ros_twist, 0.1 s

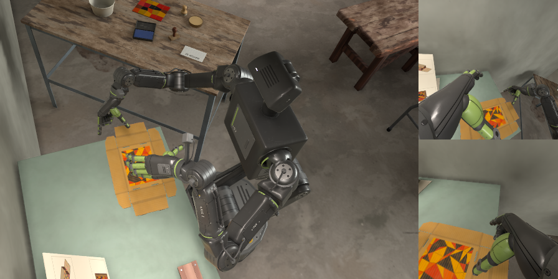R 530 -248 108, -15 54 -83, 97 -9 -23, 72, tips 15 -12 123, 16 105 124, 6 44 75, -10 40 66, -21 39 60. L 437 45 382, -11 -78 -62, -99 6 9, 96, tips 15 36 106, 21 -130 107, 4 -131 108, -13 -131 105, -31 -125 84. Base. Camera 601 602 1371, -29 -47 -83, -94 32 15

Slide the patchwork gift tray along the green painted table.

right_twist: {linear: {x: 0.047, y: 0.131, z: -0.066}, angular: {x: -0.53, y: -0.06, z: 0.52}}
right_gripper: {position: 0.071}
right_thumb: {thumb_x: 0.000, thumb_y: 0.000, thumb_z: 0.000}
right_index: {index_x: 0.000, index_y: 0.000, index_z: 0.000}
right_middle: {middle_x: 0.000, middle_y: 0.000, middle_z: 0.000}
right_ring: {ring_x: 0.000, ring_y: 0.000, ring_z: 0.000}
right_little: {little_x: 0.000, little_y: 0.000, little_z: 0.000}
left_twist: {linear: {x: 0.000, y: 0.000, z: 0.000}, angular: {x: 0.00, y: 0.00, z: 0.00}}
left_gripper: {position: 0.096}
left_thumb: {thumb_x: 0.000, thumb_y: 0.000, thumb_z: 0.000}
left_index: {index_x: 0.000, index_y: 0.000, index_z: 0.000}
left_middle: {middle_x: 0.000, middle_y: 0.000, middle_z: 0.000}
left_ring: {ring_x: 0.000, ring_y: 0.000, ring_z: 0.000}
left_little: {little_x: 0.000, little_y: 0.000, little_z: 0.000}
cmd_vel: {linear: {x: 0.000, y: 0.000}, angular: {z: 0.00}}
